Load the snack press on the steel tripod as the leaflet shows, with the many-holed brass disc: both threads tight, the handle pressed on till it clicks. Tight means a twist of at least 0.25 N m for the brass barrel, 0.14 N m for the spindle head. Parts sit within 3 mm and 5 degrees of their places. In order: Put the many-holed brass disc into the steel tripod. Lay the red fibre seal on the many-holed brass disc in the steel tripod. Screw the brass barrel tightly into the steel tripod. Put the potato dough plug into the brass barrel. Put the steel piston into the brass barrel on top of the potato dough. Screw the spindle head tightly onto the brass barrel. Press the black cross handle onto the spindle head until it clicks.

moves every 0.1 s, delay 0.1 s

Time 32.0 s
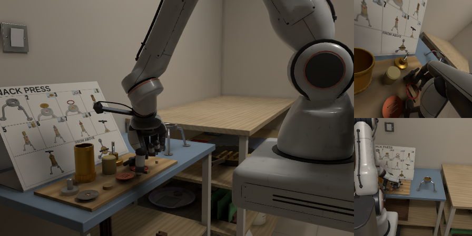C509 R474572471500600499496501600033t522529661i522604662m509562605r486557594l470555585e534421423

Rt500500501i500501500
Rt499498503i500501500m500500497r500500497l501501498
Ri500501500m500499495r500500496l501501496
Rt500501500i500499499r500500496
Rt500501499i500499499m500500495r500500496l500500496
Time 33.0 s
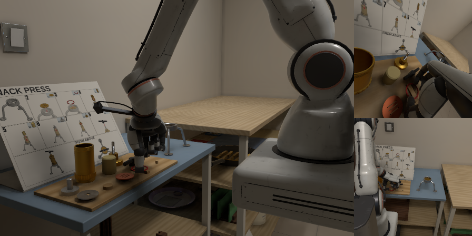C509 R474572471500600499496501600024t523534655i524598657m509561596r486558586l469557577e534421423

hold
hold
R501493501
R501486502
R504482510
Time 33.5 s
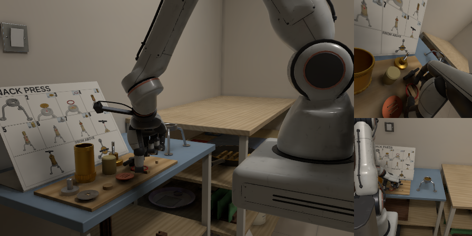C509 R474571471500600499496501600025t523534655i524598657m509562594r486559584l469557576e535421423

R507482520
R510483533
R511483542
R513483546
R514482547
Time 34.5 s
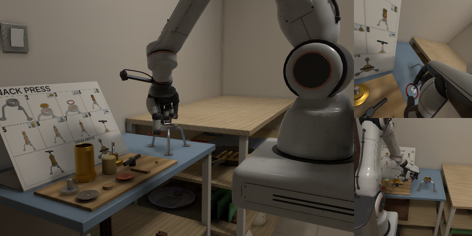C509 R485553510500600498496502600025t523534655i524598657m509562594r486559584l469557576e549416432

R514482548
R513483546502501500500
R513484544
R511492536
R508501527
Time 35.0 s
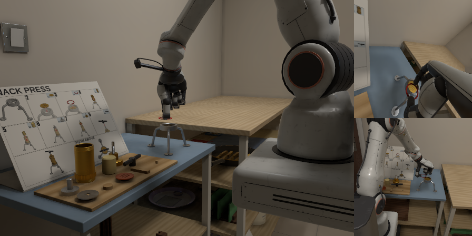C509 R493544535500600499496501600025t523534655i524598657m509562594r486559584l469557576e552418440

R504510514
R501512504
R500508499
hold
hold
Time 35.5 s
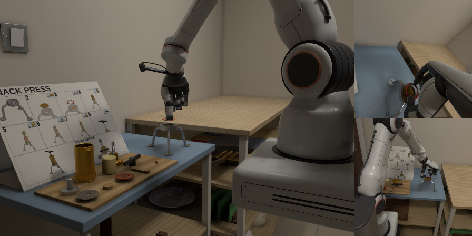C509 R495548543500600500496500600025t523534655i524598657m509562594r486559584l469557576e550421445

hold
R501503499
R501507499
R501508499
R501507500
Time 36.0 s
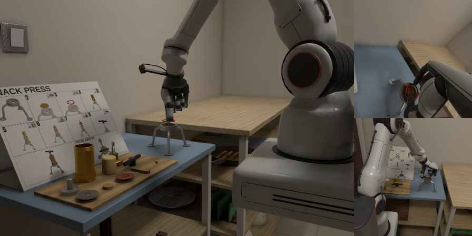C509 R495550543500600500496500600025t523534655i524598657m509562594r486559584l469557576e550421446

R501505500
R501504499
R501502499
hold
hold
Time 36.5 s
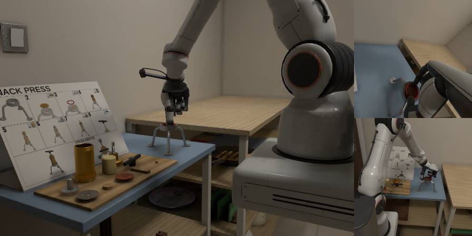C509 R495552543500600500496500600025t523534655i524598657m509562594r486559584l469557576e549422447

Rt500502499i500498499
Rt500500499i500499500
R500500499t500499500i500501500
Rt500498500i500502500
Rt500497500i500503500
Rt499497501i499504501
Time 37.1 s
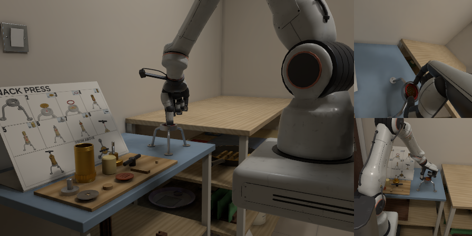C509 R495553543500600500496500600026t523533655i524598656m509562594r486559584l469557576e549422447

Ri499504501
Rt500499501
Ri499503501
Ri499503501
R501497499
R501492499
R501485500i500500501m500500502r500499502l500500501
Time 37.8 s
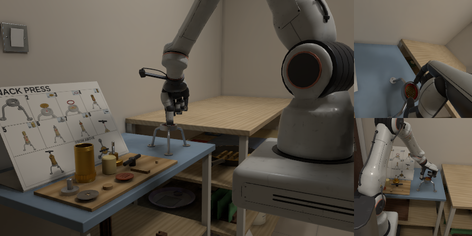C509 R495552543500600500496500600031t523530656i523603657m509562594r486559584l469557576e549422447

R501477500t500501500i500498500m500499506r500499503l500499502
R500476500m500500508r500501505l500500504
R500481500t500501499m500500507r499501505l500501504
R500489500m500500505l500501504
R501495499m500500503r500500503l500500502
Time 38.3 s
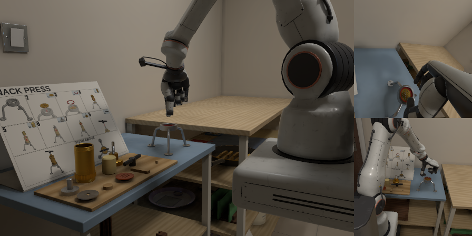C509 R495542543500600500496500600030t523531656i523602657m509562602r486559589l469557580e552419443

Rr500499502l500499502
Rl501499501
Rr500499501l501499501
Rt500499502i500502503m500500502
Rt501492511i500511513m499501517
Rt502477520i504528520m498516546r500499501
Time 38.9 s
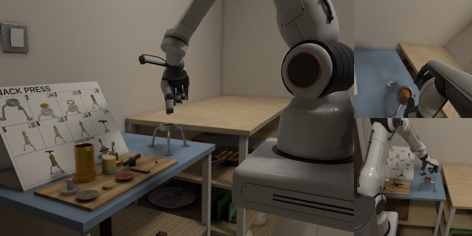C509 R495541543500600500496500600031t523531656i523603659m509562606r486558592l469556583e552419443

Rt501465519i509539516m499558566l501500501
Rt502462509i507533505m501576554r500499501l501499501
Rt498476501i507516500m502562525
Rt497489498i504506498m501537503
Rt497497499i503502500m501516499
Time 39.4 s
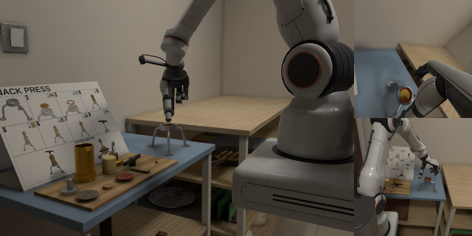C509 R495541543500600500496500600135t524486676i532647677m509637679r486557594l470555584e552419443

hold
Rm500503500
hold
R500497499t500509501i500496501m500495500
R500491498500499500500t500515501i500490501m500489500
